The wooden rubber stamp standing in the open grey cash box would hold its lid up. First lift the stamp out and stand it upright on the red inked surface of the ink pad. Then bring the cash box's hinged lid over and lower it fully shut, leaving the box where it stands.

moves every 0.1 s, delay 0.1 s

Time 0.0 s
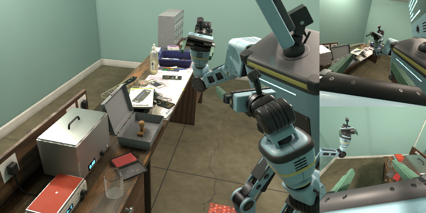C528 R538594545477529407403484519110e560653613 L559589452483510598598495518110e608651398

hold
R495505502501501499500
R487513505502504498493
R477523509504506496500
R469533513506509494495
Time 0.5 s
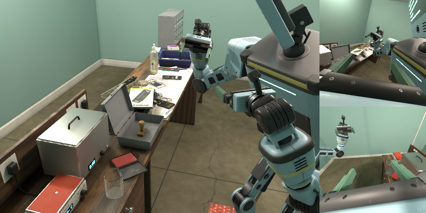C528 R533600548473532409404486524103e562656612 L559589452483510598598495518110e608651398

R466541513507511493500
R467547510508512493494
R470550508508512493500
R473552507508513492495
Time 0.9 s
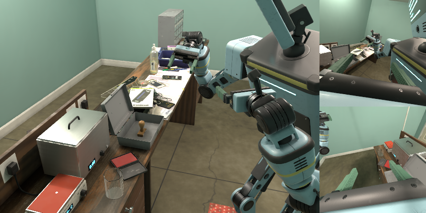C528 R519620552463545419408493538092e571663610 L559589452483510598598495518110e608651398

R473551507509513492500
R470549509509513493494
R467548511508513493500
R467548512508513493495
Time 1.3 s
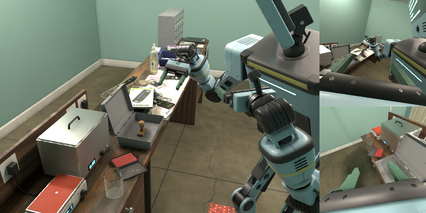C528 R506642556456559433416499554081e579667609 L559589452483510598598495518110e608651398

R467547512508512493500
R468547512508512493495e498501498
R469545511508512493500e495502496
R471542510507512494500
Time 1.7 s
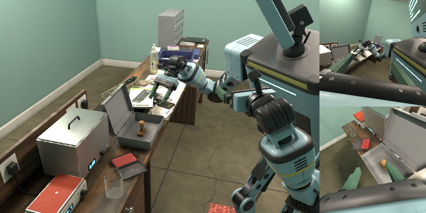C528 R493663561453572448426501568071e579668608 L559589452483510598598495518110e608651398

R477533509506509495500
R485521506504506497500
R492510503502504499500
hold
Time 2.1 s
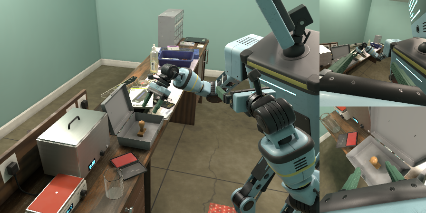C528 R486673564453577458433500575071e577667608 L559589452483510598598495518110e608651398

R499500500500500500500
hold
R500500500500500500496
R497506497
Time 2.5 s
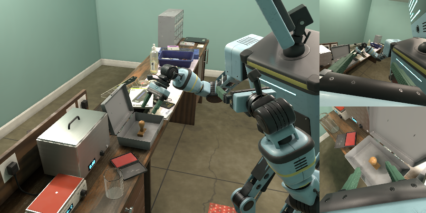C528 R486673564453577458433500575069e576667608 L559589452483510598598495518110e608651398

R492516494500500500492
R486526490
R482533487500500500495
R482532486e493509484
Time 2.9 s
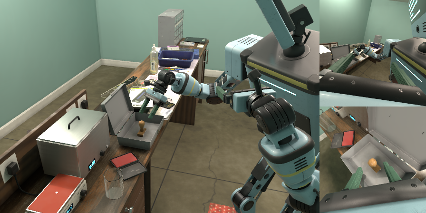C528 R481683560453577458433500574056e575669604 L559589452483510598598495518110e608651398

R484527487500500500496
R487521489
R491515492
R495509495
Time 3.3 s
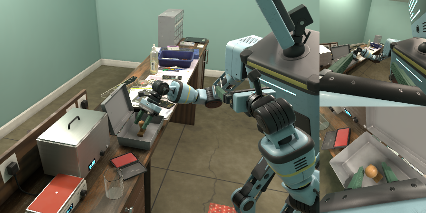C528 R475693555453578458433500574052e572672599 L559589452483510598598495518110e608651398

hold
hold
R500500500500500500460
R500500500500500500460
R500500500500500500460
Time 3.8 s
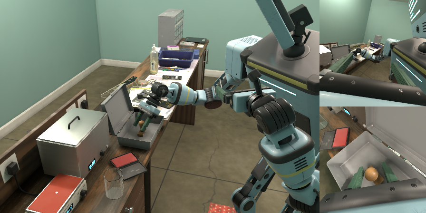C528 R475694554453577458433500574045e571672599 L559589452483510598598495518110e608651398

R500500500500500500462
hold
hold
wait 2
R500487499500502500500
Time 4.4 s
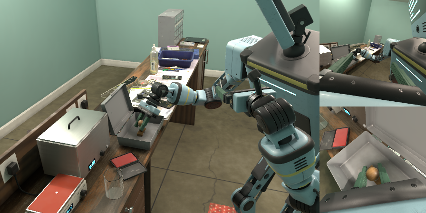C528 R475694554453577458433500574030e571672599 L559589452483510598598495518110e608651398

R499473496500504500500
R496461490500508501500e484497494
R494457482500512500500e477497486
R490464469500514500500e472499477
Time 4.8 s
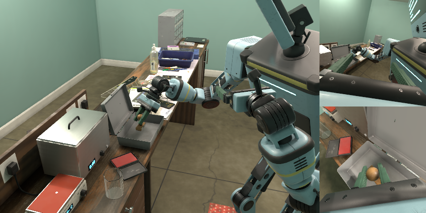C528 R473679550448577463442500582030e565671596 L559589452483510598598495518110e608651398

R487475458499514500500e469500467
R485489451499513500500e472503460
R485497449499512500500e474499463
R485502448500512500500e473491473
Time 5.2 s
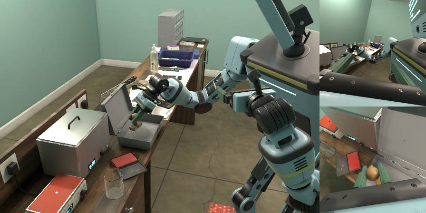C528 R467673530443578474459501591030e552671581 L559589452483510598598495518110e608651398

R485506449500512501500e472485478
R486514453499512501500e475486480
R488521458499511500500e478485483
R492522469499508500500e481485491
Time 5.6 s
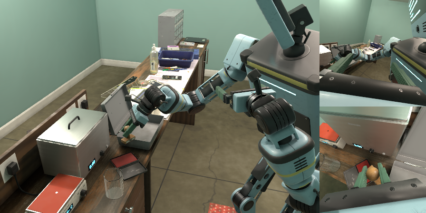C528 R460678510438577486477500597030e541664572 L559589452483510598598495518110e608651398

R495517481499505500500e486486497
R498511492499503499500e493493500
hold
hold
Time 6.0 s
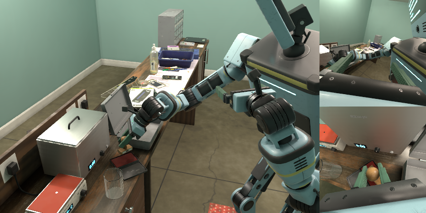C528 R459683505438577489482500598030e537661571 L559589452483510598598495518110e608651398

hold
R499507495e497497498
R497514490500501500500e494494496
R498517490500502500500e494494496
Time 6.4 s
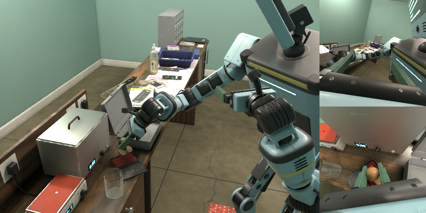C528 R458686503438577489483500599030e536659570 L559589452483510598598495518110e608651398

R499516494e497497499
R500513498e499499501
R500509500e499499501
R500504500
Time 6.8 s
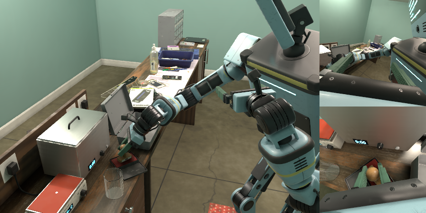C528 R458691501437577490484500599030e535659570 L559589452483510598598495518110e608651398

hold
R500502500
hold
R500502500500500500516
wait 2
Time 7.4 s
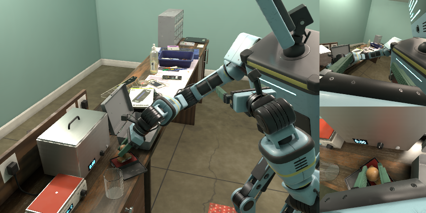C528 R458692501438577490484500599042e535659570 L559589452483510598598495518110e608651398

hold
R500500500
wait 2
R505489501500500500509e494491507
R511477502501499500515e488482514
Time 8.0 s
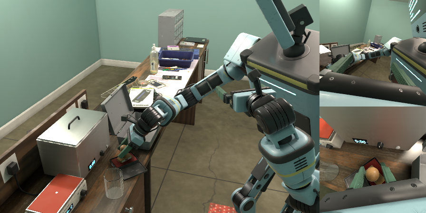C528 R458692501438577490484500599046e534657571 L559589452483510598598495518110e608651398

R515468503504496499500e488480514
R516466506507493498500e490482511
R511466513510490498500
R505470521512488498500
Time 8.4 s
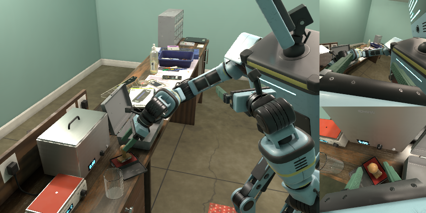C528 R464678503439579491477493597061e530649578 L559589452483509598598495518110e608651398

R499474529513487498500
R496476534513487497500
R494476535513488497500
R493476535513488498500
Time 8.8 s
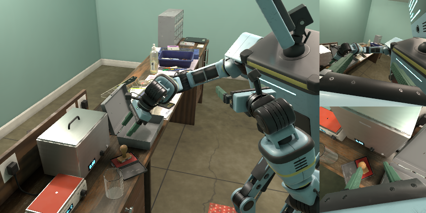C528 R464666516444582495458477588061e528639587 L559589452483509598598495518110e608651398

R494478535513487498500
R494477536513487498500
R494478535513487498500
R493478535514487498500
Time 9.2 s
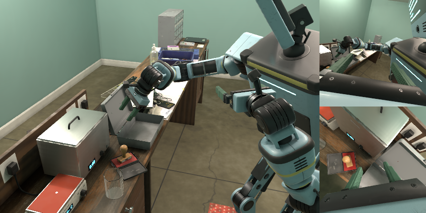C528 R461656531447584500441463572061e528630597 L559589452483509598598495518110e608651398

R492480536514488498500
R490481536513488497500
R488484537513487497500
R487487537513487498500
